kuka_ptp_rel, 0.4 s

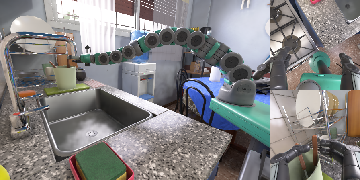R joints 24 20 -9 14 10 -9 101, 1025 -444 334, 97 -23 -3, -23 -95 -19, 22, tips 0 -20 129, 12 19 131, -12 19 131. L joints -2 -10 0 35 1 17 93, 349 203 338, 34 -1 -94, 4 -100 3, 126, tips 0 75 145, 12 -74 147, -12 -74 147. Camera 688 414 384, -9 -95 -29, -100 9 2

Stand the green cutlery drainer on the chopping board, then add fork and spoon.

R: PTP_REL {A1 -1.11, A2 -4.44, A3 -1.00, A4 5.93, A5 -2.38, A6 -3.47, A7 7.56}
R: GRIP(33.8)
R: SET_thumb({thumb_x 0.0, thumb_y -6.8, thumb_z 0.4})
R: SET_index({index_x 0.0, index_y 7.8, index_z 0.1})
R: SET_middle({middle_x 0.0, middle_y 7.9, middle_z 0.1})
